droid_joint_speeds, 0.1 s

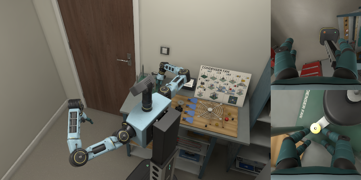R joints 83 96 -100 78 -64 74 -155, 363 -557 47, 12 34 -93, 66 -73 -18, 29, tips 19 -22 131, 19 23 131, -19 22 131, -19 -22 131. L joints 127 79 -92 120 -65 116 -43, 339 321 314, 0 0 -100, 0 -100 0, 112, tips 19 66 131, 19 -66 131, -19 -66 131, -19 66 131. Torso joints 727. Base. Camera -515 736 1457, 49 -54 -69, -77 -64 -4

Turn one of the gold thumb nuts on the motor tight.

[0.28, 0.21, -0.34, 0.24, 0.00, -0.42, -0.29, 0.74, 0.000, 0.000, 0.000, 0.000, 0.000, 0.000, 0.000, 0.000, 0.000, 0.000, 0.000, 0.000, 0.06, -0.01, -0.07, -0.01, 0.00, -0.01, -0.01, 0.00, 0.000, 0.000, 0.000, 0.000, 0.000, 0.000, 0.000, 0.000, 0.000, 0.000, 0.000, 0.000, 0.000, 0.000, 0.000, 0.00]
